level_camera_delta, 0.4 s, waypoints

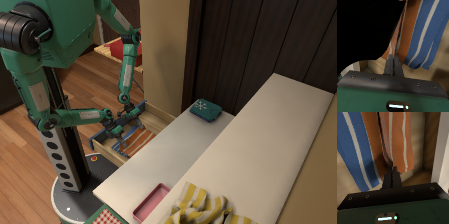R -227 1094 957, 52 78 -35, 64 -63 -45, 3. L -140 1078 1093, 51 74 -43, -56 67 49, 3. Base. Camera 1812, 2 66 75, 100 -3 0

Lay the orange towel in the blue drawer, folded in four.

R500496500500500500514 L499496501500500499519 B500500500
